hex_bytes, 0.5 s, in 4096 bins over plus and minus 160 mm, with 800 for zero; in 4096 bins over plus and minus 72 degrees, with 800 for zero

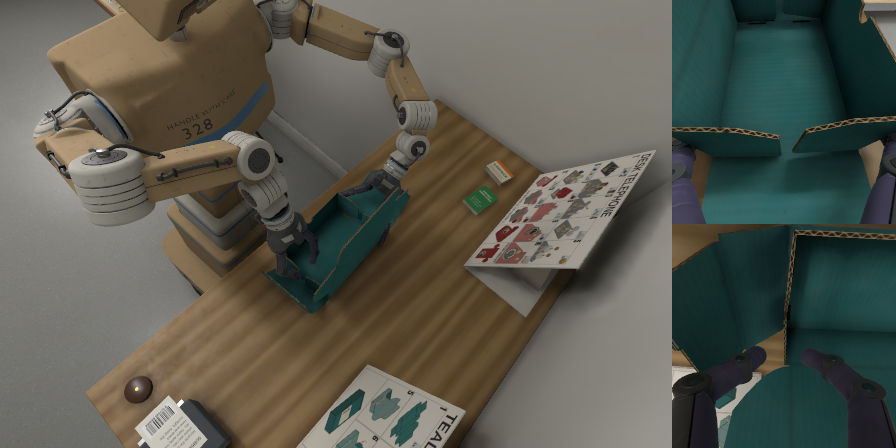R -2 800 313, 34 90 -28, 63 1 77, 30, tips 0 -24 146, 0 23 147. L 135 884 480, -50 64 -58, -76 -1 65, 126, tips 0 88 139, 0 -82 143. Base. Camera 1755, 7 88 47, 100 -8 0

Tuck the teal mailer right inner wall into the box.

76C7B362B78488D81AC23800800800800800800804800804800800800000800800800800800800800800800
